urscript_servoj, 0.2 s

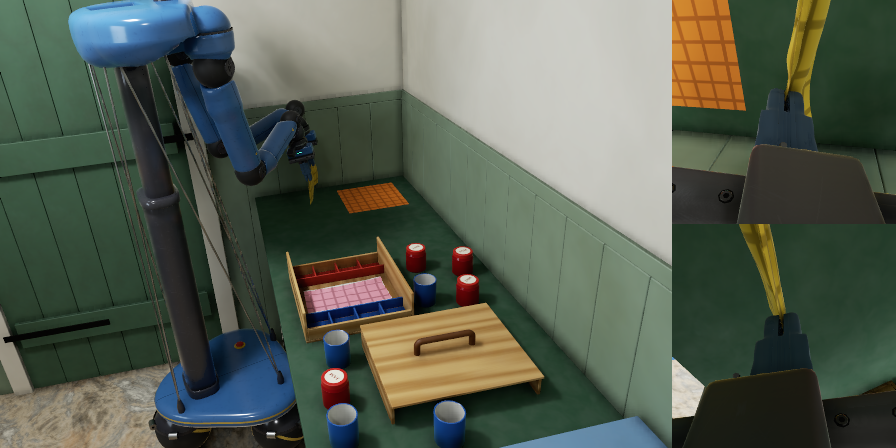R joints -41 11 99 -11 -107 -24, 432 35 189, 16 -10 -98, 86 -47 19, 2. L joints -3 7 104 5 -101 -114, 508 175 188, 16 -10 -98, -86 47 -19, 2. Torso joints 818. Base. Camera -321 -1823 955, 37 82 -44, 89 -45 -8
servoj([-0.7157, 0.1945, 1.7281, -0.1948, -1.8592, -0.4148]) # right
rq_move(250) # right
servoj([-0.0478, 0.1254, 1.8168, 0.0911, -1.7708, -1.9921]) # left
rq_move(250) # left
set_torso([0.818])
set_base([0.000, 0.000, 0.0000])

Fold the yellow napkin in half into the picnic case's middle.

servoj([-0.7005, 0.1881, 1.7629, -0.2304, -1.8839, -0.3948]) # right
rq_move(255) # right
servoj([-0.0763, 0.1507, 1.8107, 0.1113, -1.7647, -2.0093]) # left
rq_move(255) # left
set_base([0.000, 0.000, 0.0001])
